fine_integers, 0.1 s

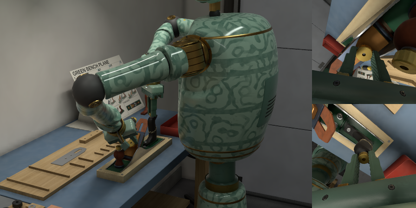R 349 -60 1034, 0 1 -100, 77 -64 0, 19. L 351 114 969, -1 -73 -69, 86 35 -38, 29. Base. Camera -441 1504 1616, 42 -86 -30, -90 -44 0
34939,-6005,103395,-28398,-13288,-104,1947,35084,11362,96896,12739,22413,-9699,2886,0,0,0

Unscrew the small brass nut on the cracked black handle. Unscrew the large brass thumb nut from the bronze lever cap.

35080,-6045,103465,-24015,-20201,-89,46,35137,11355,96723,11942,23109,-9921,4386,4,3,-2
